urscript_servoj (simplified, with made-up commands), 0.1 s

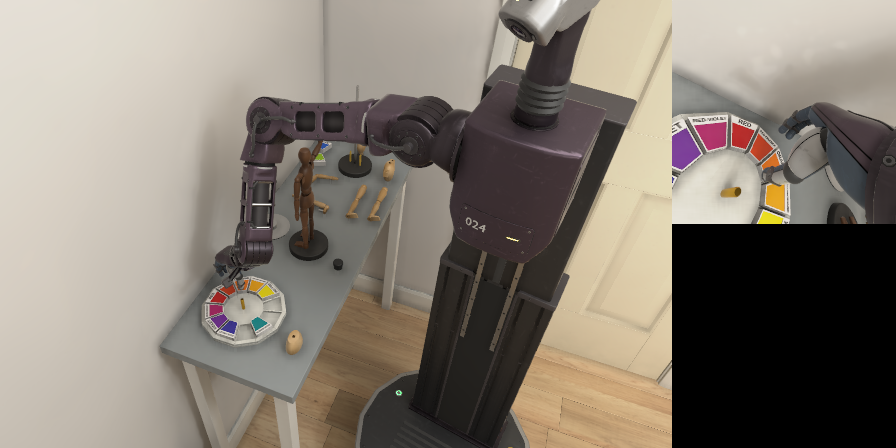R joints 2 80 -62 94 32 -65 146, 202 -540 57, -7 -3 -100, -18 -98 5, 50, tips 13 8 105, 20 71 106, 5 70 105, -8 34 55, -18 33 50. Torso joints 822. Base. Camera 787 118 1042, -61 -39 -69, -54 84 0
servoj([0.0429, 1.4048, -1.0855, 1.6399, 0.5525, -1.1279, 2.5526])
rq_move(97)
set_thumb([0.013, 0.008, 0.105])
set_index([0.020, 0.071, 0.106])
set_middle([0.005, 0.070, 0.105])
set_ring([-0.008, 0.034, 0.055])
set_little([-0.018, 0.033, 0.050])
set_torso([0.822])
set_base([0.000, 0.000, 0.0000])

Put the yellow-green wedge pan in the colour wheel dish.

servoj([-0.0687, 1.4538, -1.1336, 1.8356, 0.2644, -1.1442, 2.8567])
rq_move(96)
set_middle([0.005, 0.071, 0.105])
set_base([0.000, 0.000, -0.0005])
